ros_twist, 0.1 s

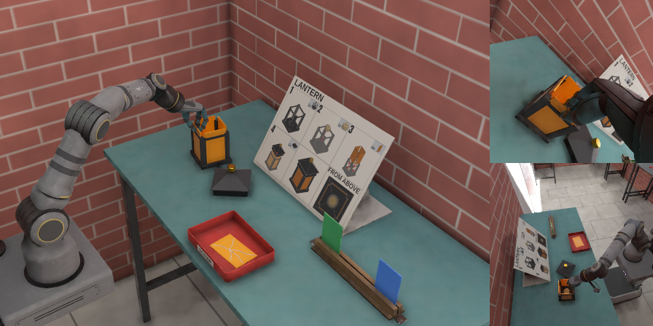R 607 169 124, 13 -5 -99, 97 -20 13, 2, tips 13 29 105, 19 43 106, 3 45 105. Base. Camera -208 -1207 1101, 48 67 -57, 81 -59 0

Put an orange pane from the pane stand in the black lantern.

twist: {linear: {x: -0.007, y: 0.004, z: 0.101}, angular: {x: 0.04, y: 0.13, z: 0.00}}
gripper: {position: 0.017}
thumb: {thumb_x: -0.001, thumb_y: -0.049, thumb_z: 0.000}
index: {index_x: -0.004, index_y: 0.070, index_z: -0.003}
middle: {middle_x: 0.000, middle_y: 0.057, middle_z: -0.001}
cmd_vel: {linear: {x: 0.000, y: 0.000}, angular: {z: 0.00}}
